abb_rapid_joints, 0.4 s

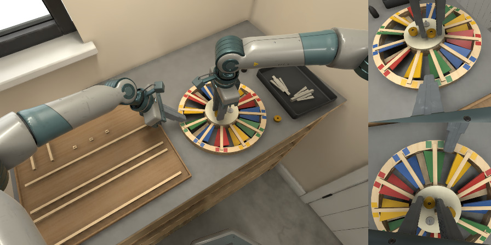R joints 94 25 -97 97 -87 84 163, 614 -85 920, 0 0 -100, 100 -2 0, 32. L joints 98 33 -115 93 129 -41 124, 639 43 904, -3 -62 -79, -100 5 0, 0. Torso joints 672. Base. Camera 248 128 1549, 50 -12 -86, -28 -96 -3
T_ROB_R: MoveAbsJ [94.3,25.2,-97.1,96.8,-86.8,84.2,162.7], vmax, fine, tool0;
T_ROB_R: g_MoveTo 31.6;
T_ROB_L: MoveAbsJ [98.3,33.2,-115.5,92.9,129.2,-41.0,124.3], vmax, fine, tool0;
T_ROB_L: g_MoveTo 0.0;
Set_torso [671.9];
Set_base [0.0,0.0,0.0];

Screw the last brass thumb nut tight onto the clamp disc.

T_ROB_R: MoveAbsJ [96.0,29.1,-95.7,100.3,-85.7,86.3,141.8], vmax, fine, tool0;
T_ROB_L: MoveAbsJ [98.2,32.9,-115.7,92.8,129.0,-41.0,124.4], vmax, fine, tool0;
